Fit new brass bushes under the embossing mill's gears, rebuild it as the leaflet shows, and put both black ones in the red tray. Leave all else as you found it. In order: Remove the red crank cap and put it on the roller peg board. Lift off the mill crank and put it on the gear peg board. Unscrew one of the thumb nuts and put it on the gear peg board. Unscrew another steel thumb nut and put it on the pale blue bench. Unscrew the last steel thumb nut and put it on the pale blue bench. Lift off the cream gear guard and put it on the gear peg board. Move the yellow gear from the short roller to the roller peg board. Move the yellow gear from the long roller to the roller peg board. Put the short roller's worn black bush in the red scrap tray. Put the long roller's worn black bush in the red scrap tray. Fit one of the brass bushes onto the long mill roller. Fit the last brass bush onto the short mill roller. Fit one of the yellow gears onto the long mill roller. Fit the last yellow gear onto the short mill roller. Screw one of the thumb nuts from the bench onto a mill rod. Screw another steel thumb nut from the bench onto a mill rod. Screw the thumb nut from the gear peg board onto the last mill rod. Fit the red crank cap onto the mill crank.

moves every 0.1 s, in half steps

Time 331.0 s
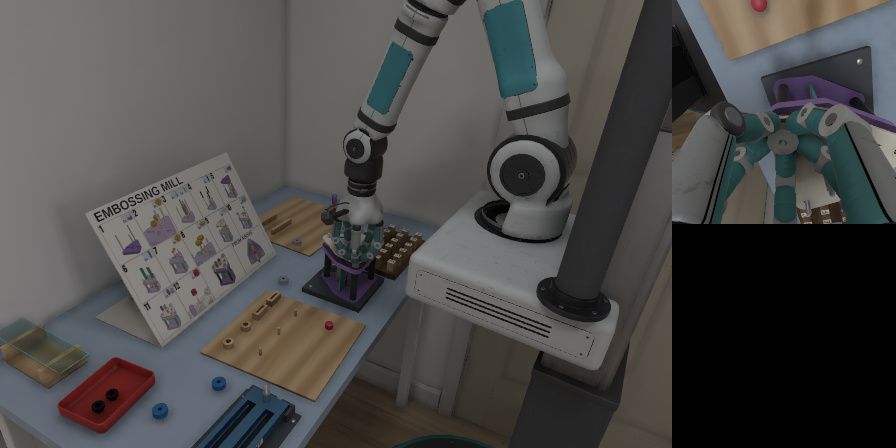C528 R516640480500600500517500599019t500482646i516494646m511513645r491515646l482494646e553486455

R502498500500494500500
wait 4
Rt500514493i483507490m490486490r508482489l519504489
Rt500504498i495502497m497496497r502494497l506501497
Rt500499500i501500500m500501500r499500500l500499500
Rl500499500
Rm500500499r499500500l500499500
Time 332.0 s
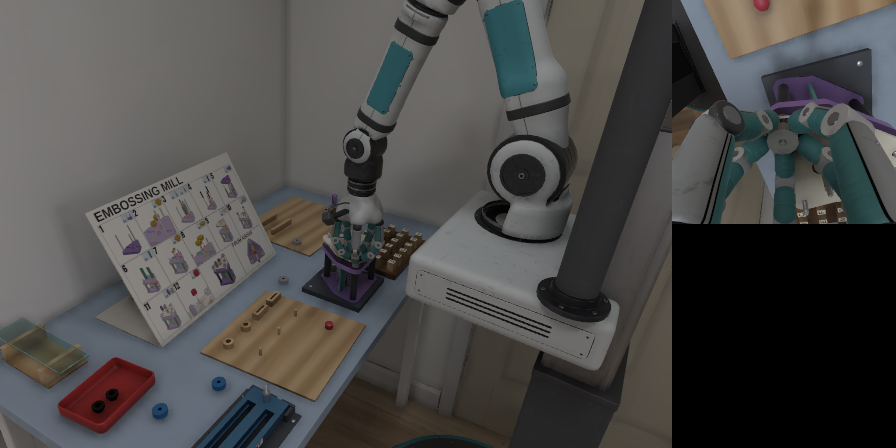C528 R516640480500600500513500599023t500480647i518494647m511515646r490516647l480493647e553486454

Rt500499499i500500499m500500499l500500499
Rt500497499i503499499m502502499r498502499l497499499
Rt500495500i504499500m503503500r497503500l496498500
Rt500497500m502503500r496503500l497499500
Rr497503500
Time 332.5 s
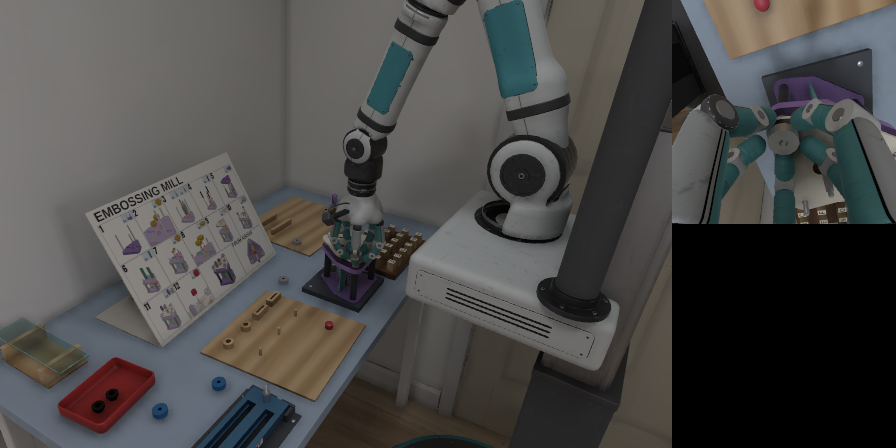C528 R516640480500600500513500599030t500475646i522493646m514518645r487518646l477492646e553486454

R502496501
R502482501r500501500
R500466502500498502500i501499500
R491452504500488500500m501501501
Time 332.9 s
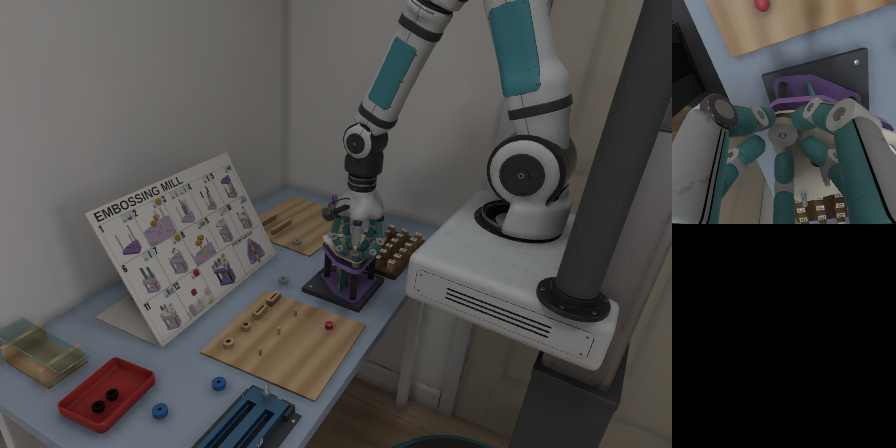C528 R515637480499600500512500599032t500476646i522493646m514519645r486520646l477492646e556485452

R472450511500474500500t500497500i504499500m502503501r498502500l497500500
R440466525500458500500i503499500
R415488538500442500500
R400508546500428500500m501502500
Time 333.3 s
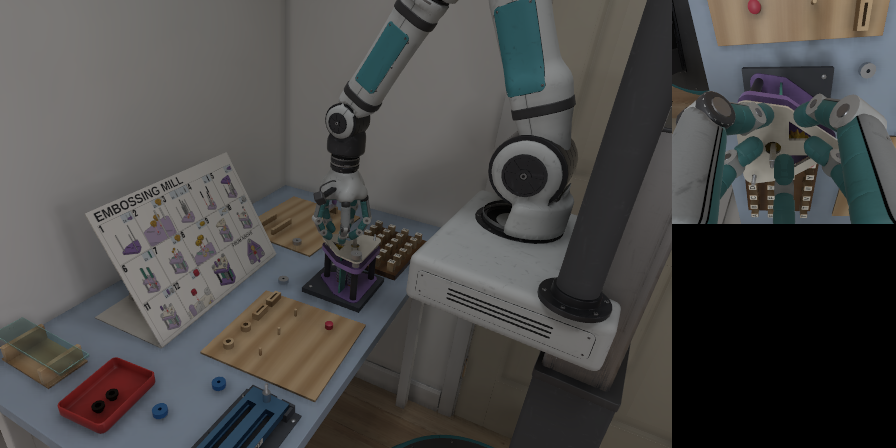C528 R503629485500600500482500598037t500473646i525492646m516521646r484522646l474492646e555485452

R398522546498422500500
R407536540498422500500
R420548534500424502500
R437562528500428502500
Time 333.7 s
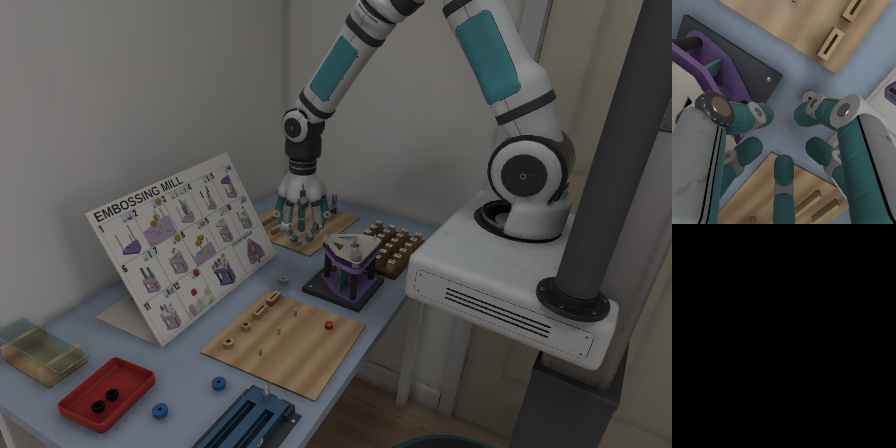C528 R482637494500600499430501572039t500473646i526492646m516522646r484522646l474492646e537495461

R452574522500434502500
R467582516500442502500
R480582511500452502500
R493562504500468502500
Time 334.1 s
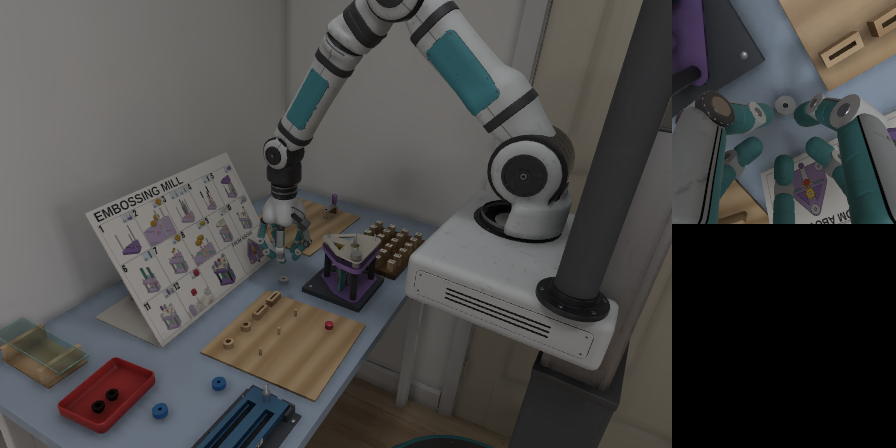C528 R474653498501600499408501538039t500473646i526492646m516522646r484522646l474492646e524509469

R500536500502482501500
R504514499
R504504499500498502500
hold
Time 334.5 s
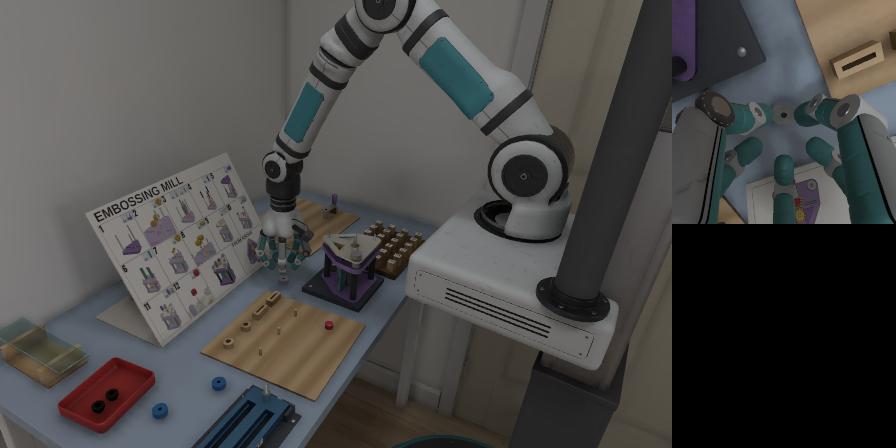C528 R473660498500600500404500526039t500473646i526492646m516522646r484522646l474492646e522512470

R502498501
R502500501
R502510501
R502524501
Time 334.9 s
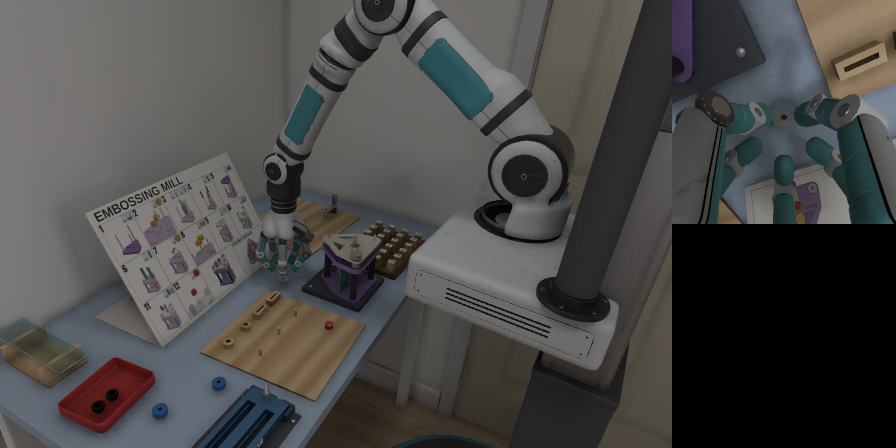C528 R474662498500600500404500527039t500473646i526492646m516522646r484522646l474492646e521513470

R502538501
R502544500t500501500i499500500m499499500r501499500l501500500
R502536500t500504500i496501500m497496500r502497500l504501500
R504522499
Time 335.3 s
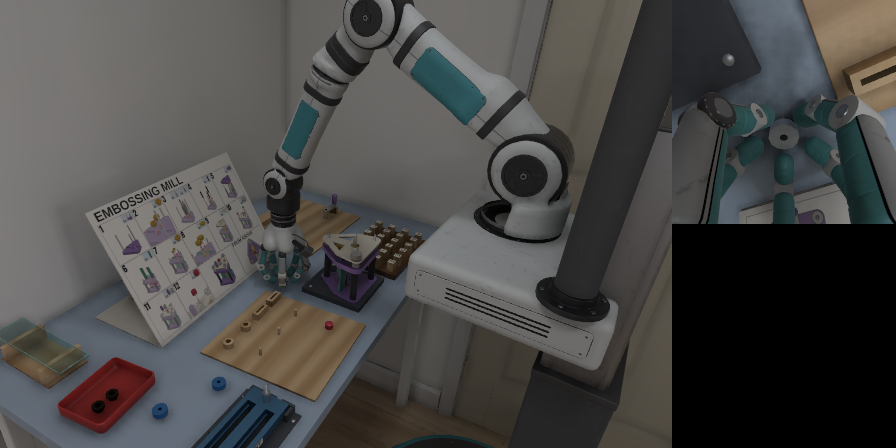C528 R473670498500600499404500527036t500474646i525492646m515521646r485521646l475492646e517519473

Rt500504500i496501500m497496500r502497500l504501500
R502500501t500504500i496501500m497496500r502497500l504501500
Rt500504500i496501500m497496500r502497500l504502500
Rt500504500i496502500m497496500r502497500l504502500
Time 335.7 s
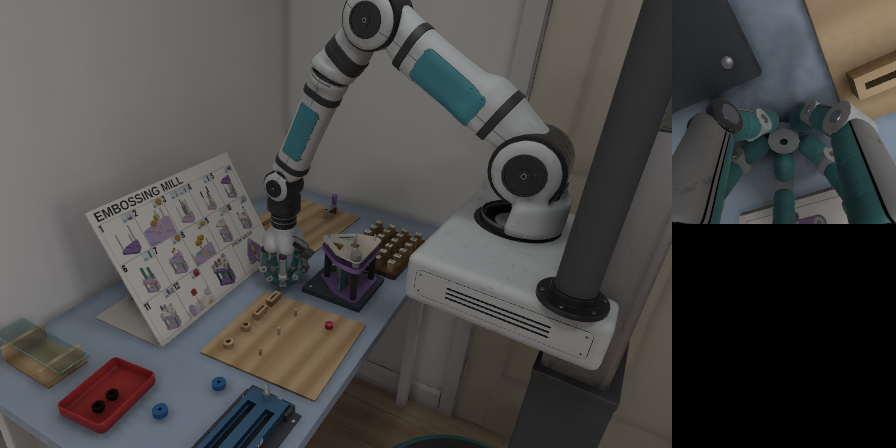C528 R474671498500600500404500527026t500479646i520493646m512517647r487518646l480493646e517520473

Rt500504500i496502500m497496500r502497500l504502500
Rt500499500i495502500m500500499r503497500l500499500
Rt500501499i498501499m498498498r501499499l502501499
Rt500505498i493502496m495493496r504495497l508503496
R502496500t500510496i488504492m491488493r507490493l513505493
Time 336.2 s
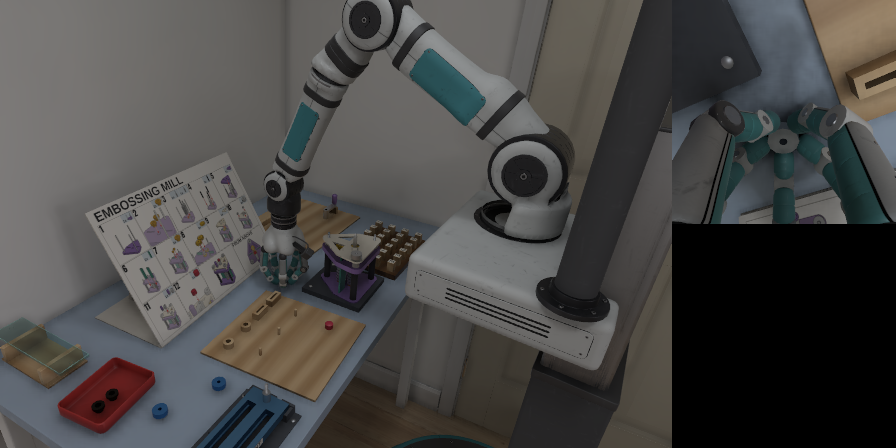C528 R474671498500600500404500527022t500481646i517494647m511515646r488516646l482494647e517519473

R502482500t500511495i485505491m490486491r509488492l516505491
R502462500r509488492
R502432501
R504408501
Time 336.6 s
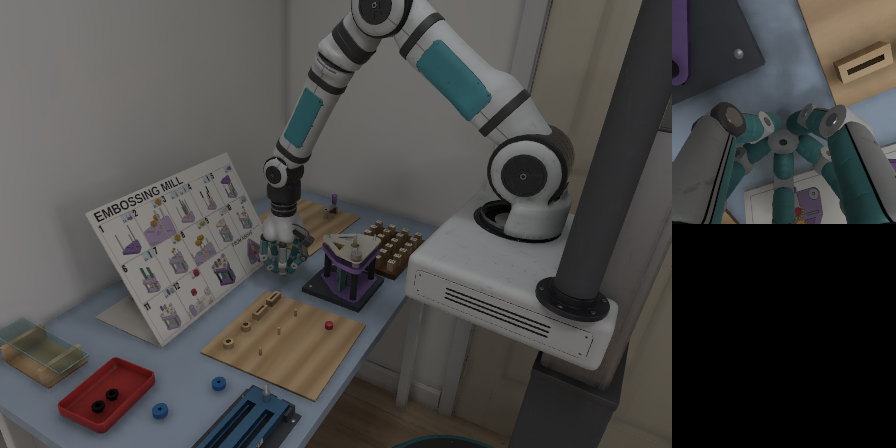C528 R474663498500600500404500527020t500482646i517495646m510515646r489515646l482494646e520514471

R509400502500496500500
R517404502500484500500
R532412502500456498500
R547422505500430498500
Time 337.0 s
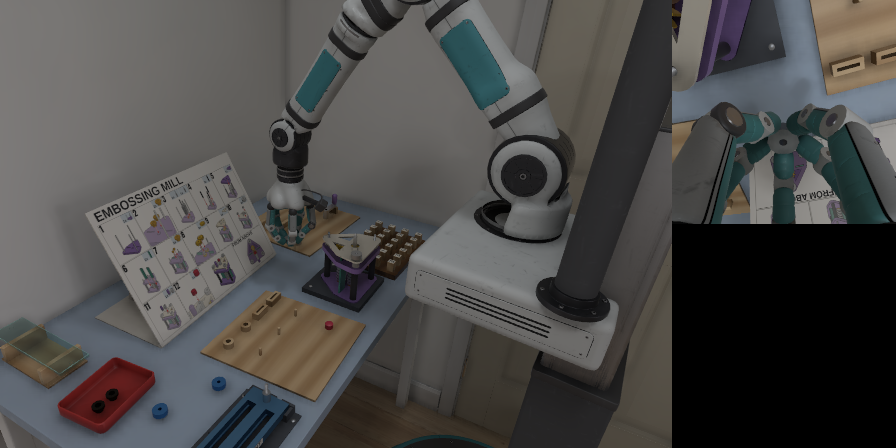C528 R477642498500600500401500510020t500482646i517495646m510515646r489515646l482494646e532500465

R559436506498416500500
R567450506498410500500i487504493
R572464507500408498500
R571474505501408498500
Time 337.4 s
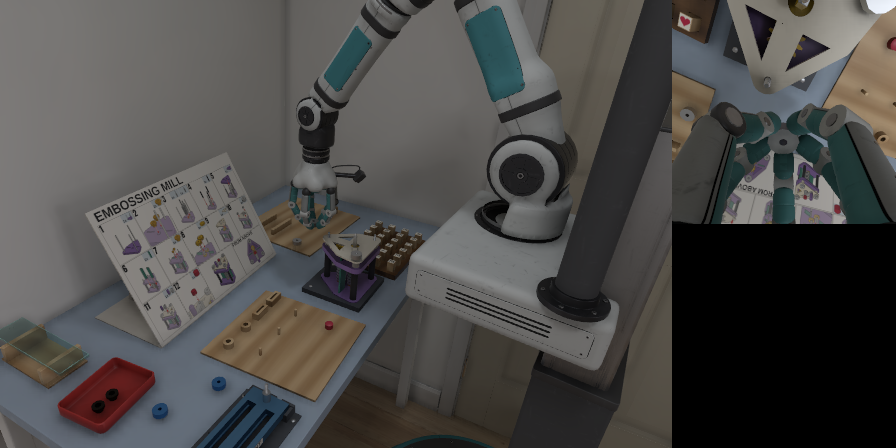C528 R493631499500600499420500440020t500482646i517495646m510515646r489515646l482494646e545491461

R571482505500408500500
R571488505500410500500
R574494506500410500500
R576496506500412498500
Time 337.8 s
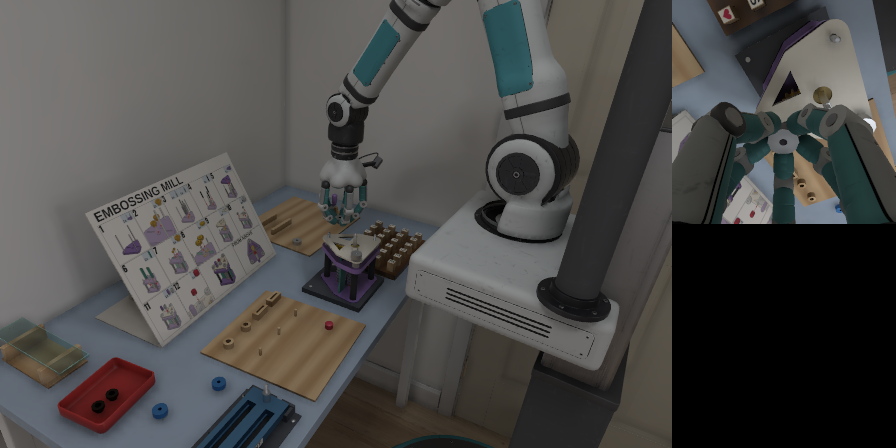C528 R508629500500600500476500403020t500482646i517495646m510515646r489515646l482494646e555487458

R578498505501414498500
R580498505502418500500
R580500505500424500500
R561508505500444500500t500510494m490487491r509490493l515506492
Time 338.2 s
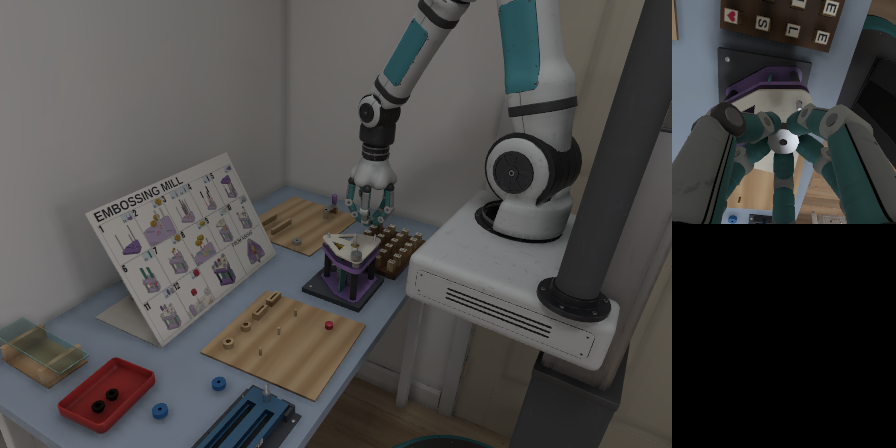C528 R523629501500600500529500404020t500482646i517495646m510515646r489515646l482494646e563484456

R533516502500466500500
R513512501500484498500
hold
R502498500
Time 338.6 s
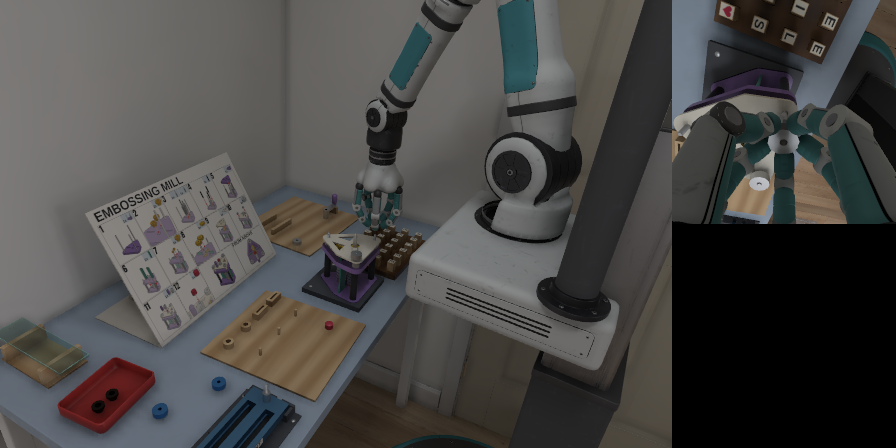C528 R528631502501600500544500410020t500482646i517495646m510515646r489516646l482494646e563484457

hold
Ri488505494r509489493
R502504500
R502508501
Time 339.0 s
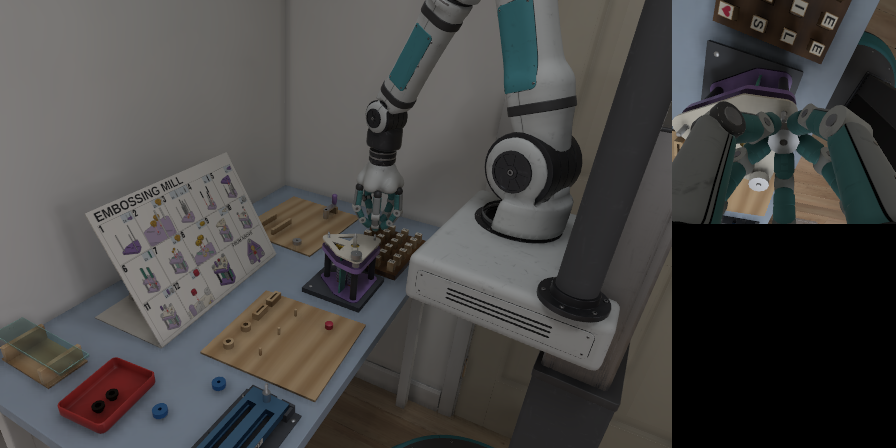C528 R528632502501600500544500410020t500482646i517495646m510515646r489516646l482494646e563484457

R502510501
R502508500
R502508500
R502510500
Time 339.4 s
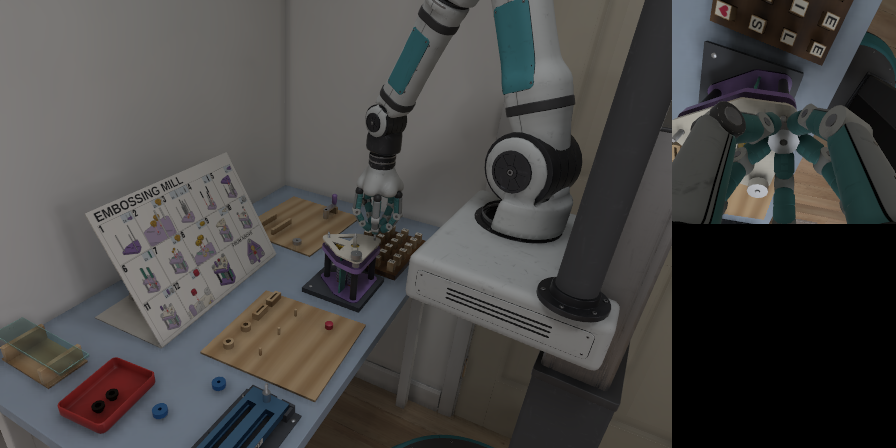C528 R528634502501600500543500410020t500482646i517495646m510515646r489516646l482494646e562485459

R502510500
R502508500
R502506500
R502506501
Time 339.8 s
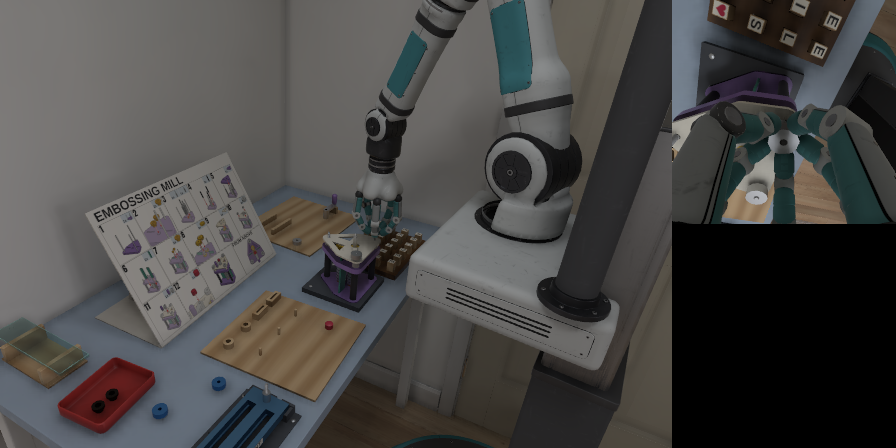C528 R528636502501600500543500410020t500482646i517495646m510515646r489516646l482494646e560486461

R502506501
R502504500
R502504500
R502506500
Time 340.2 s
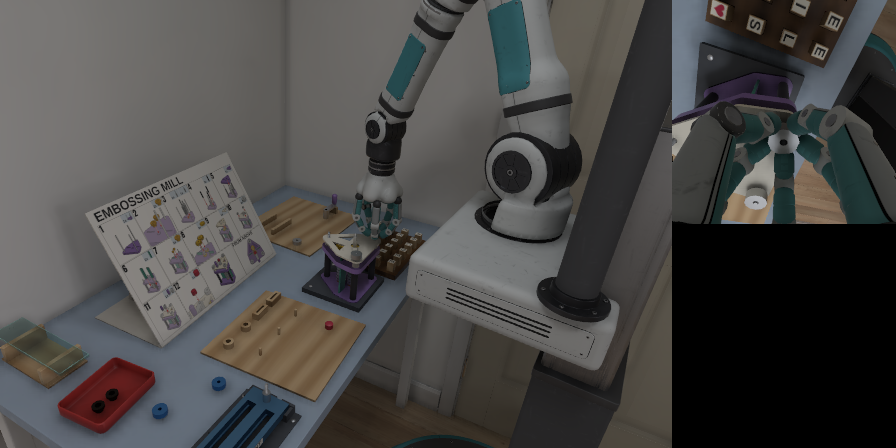C528 R528637502501600500543500410020t500482646i517495646m510515646r489516646l482494646e559486462

R502508500m489486490
R501508498
R501506498
hold
R502500500
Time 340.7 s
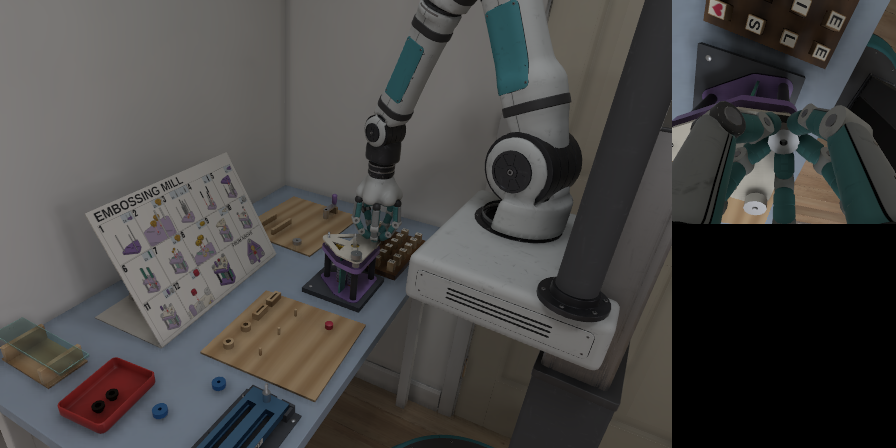C528 R528639502501600500543500410020t500482646i517495646m510515646r489516646l482494646e558487463

hold
R502500500500502500500
R502500500500520500500
R502500500500544500500
R502500500500572500500
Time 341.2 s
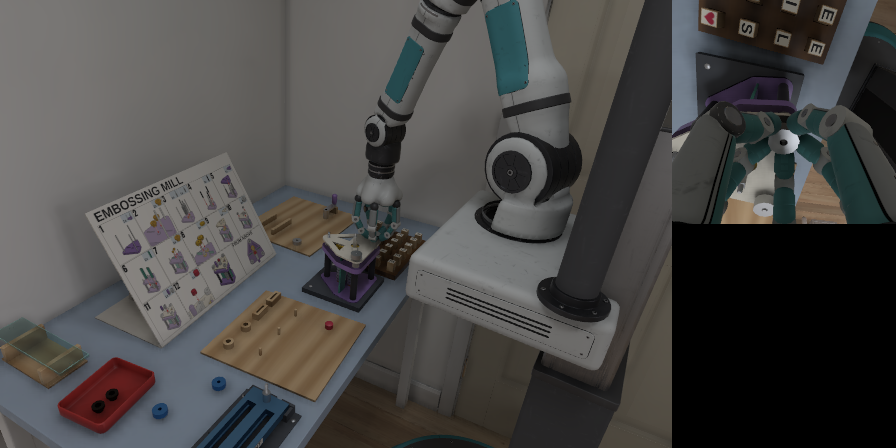C528 R528639502501600500533500406020t500482646i517495646m511515646r489516646l482495646e558487463

R502500500500594500500
R502500500500604500500
R502500500500606500500
R502500500502604500500
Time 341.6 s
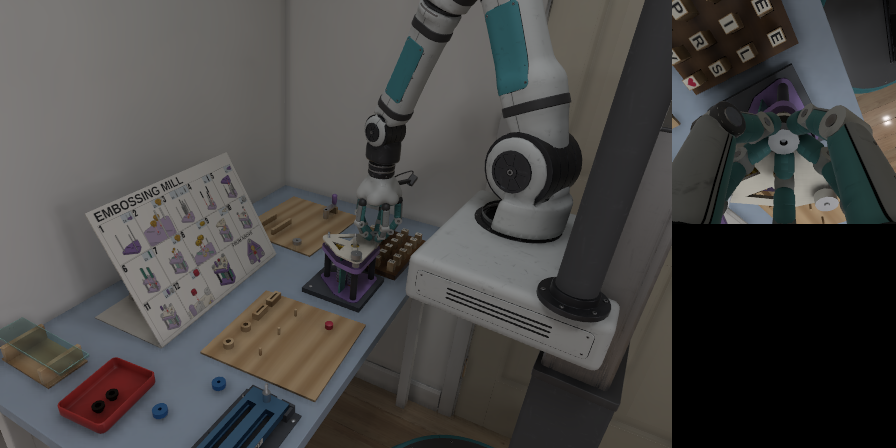C528 R528639502501600499455500411020t500482646i517495646m511515646r489516646l482495646e558487464

R500500500502604500500
R500500500500606500500i489505493m488487490r509490493l515504491
R502500501500606500500
R502500501500604500500
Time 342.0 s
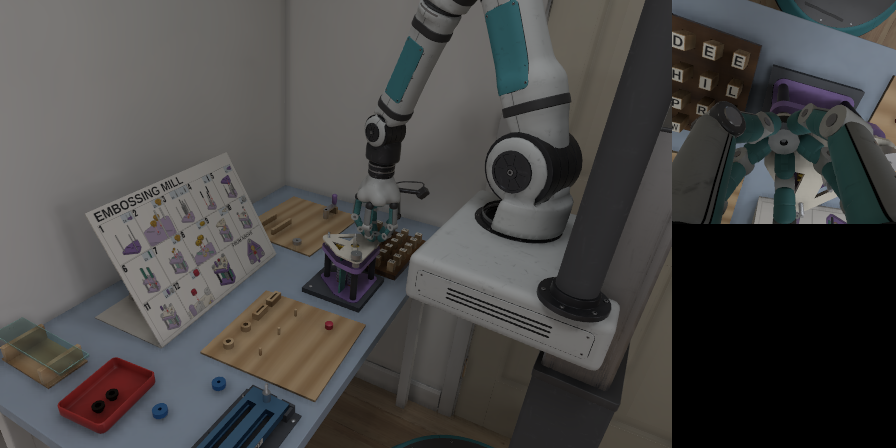C528 R528639502501600499405501469020t500482645i517495646m511515646r490516646l483495646e558487464

R502500500500604502500
R502500500500606502500
R502500501500606500500
R502500501500606500500
